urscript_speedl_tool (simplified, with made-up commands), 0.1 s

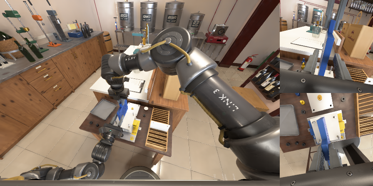R -119 474 372, 0 100 0, 96 0 -27, 13. L -134 542 313, 27 0 96, 96 0 -27, 36. Base. Head 0 46. Camera 1617, 0 72 70, 100 0 0

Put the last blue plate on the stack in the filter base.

right: speedl(in_tool([0.000, 0.000, 0.000, 0.00, 0.00, 0.00]), a=5)
right: rq_move(255)
left: speedl(in_tool([-0.002, -0.003, 0.003, 0.00, 0.00, 0.00]), a=5)
left: rq_move(255)
set_base([0.000, 0.000, 0.00])
set_head([0.00, 0.00])
